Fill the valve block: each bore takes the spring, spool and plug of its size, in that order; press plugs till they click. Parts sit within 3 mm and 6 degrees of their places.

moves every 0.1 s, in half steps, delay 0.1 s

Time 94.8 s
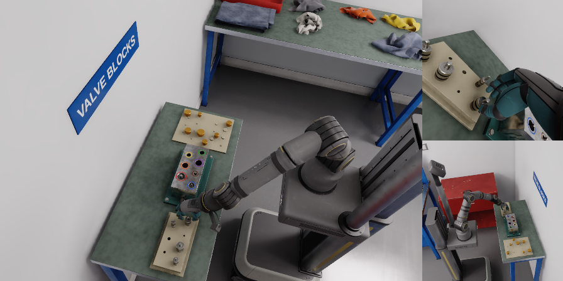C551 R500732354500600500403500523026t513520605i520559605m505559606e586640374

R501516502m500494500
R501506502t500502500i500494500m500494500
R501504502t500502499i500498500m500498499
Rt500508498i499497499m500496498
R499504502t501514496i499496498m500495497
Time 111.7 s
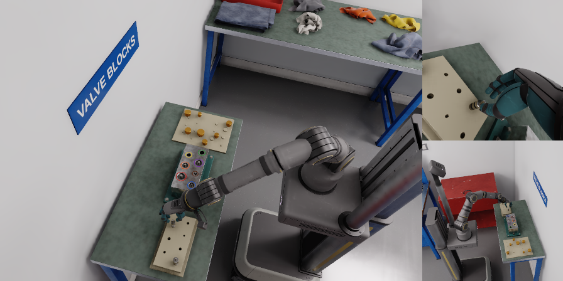C551 R488729351501600500400500507019t513524604i520555605m505555606e581646371

R501510504
R501524504
R501536504
R499538502t500503500i500498500m500496500
R499528502t500505500i500496500m500494500
R501516502t500505500i500495500
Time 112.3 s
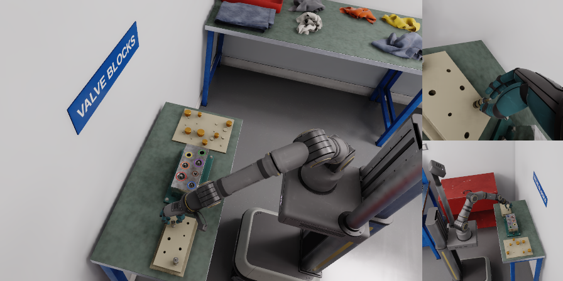C551 R488734352501600500400501507018t513524604i520555605m505555606e580648370

R501506502t500505500i500495500m500494500
R501504502t499500500i500495500m500498500
Rt500499500i500495500m500499499
R501504502t500504499i500499500m500497499
Rt501511497i499498499m500495498
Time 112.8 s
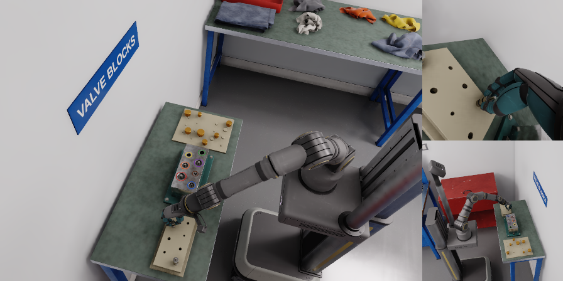C551 R488737352500600500400500507010t513527605i520548606m505549606e579649369

R501500502t501513496i499498498m500494498
R501496502
R499490502t501510497i499496499
R499472502
R500450506i499495498
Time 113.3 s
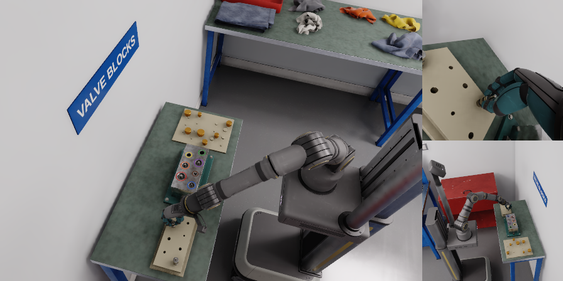C551 R488736352501600500400501507008t513529604i520549605m506549606e579649369

R505428526
R507416550t501511496m499494497
R513418577t501512496i499495498m499493497
R514426598t501511497i499496499m499494497
R516436612t500509497
